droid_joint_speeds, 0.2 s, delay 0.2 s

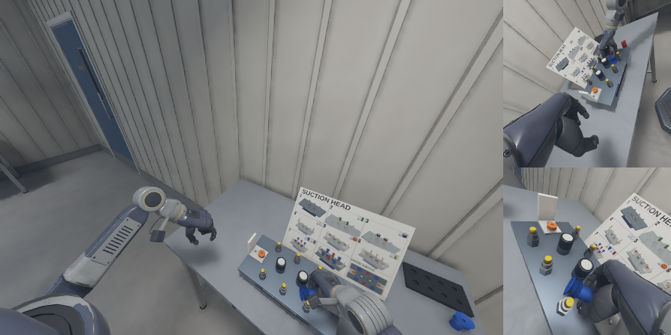R joints 84 30 -113 109 21 -58 28, 416 -116 93, -4 17 -99, 98 22 0, 16, tips 15 26 124, 16 69 125, 7 43 74, -10 40 66, -22 39 60. L joints 78 56 -72 102 84 -85 -44, 423 273 242, 0 0 -100, -50 87 0, 22, tips 15 -21 124, 15 -73 125, 6 -43 74, -10 -40 66, -21 -39 60. Torso joints 733. Base. Camera 119 23 766, 82 21 -54, 25 -97 0

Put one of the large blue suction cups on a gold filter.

[-0.02, 0.01, 0.05, 0.09, 0.01, -0.10, 0.01, 0.88, 0.006, 0.009, -0.004, 0.004, -0.006, 0.000, 0.000, 0.000, 0.000, 0.000, 0.000, 0.000, 0.004, 0.000, -0.006, 0.00, 0.00, 0.00, 0.00, 0.00, 0.00, 0.00, 0.77, 0.000, 0.000, 0.000, 0.000, 0.000, 0.000, 0.000, 0.000, 0.000, 0.000, 0.000, 0.000, 0.000, 0.000, 0.000, 0.000, 0.000, 0.000, 0.00]
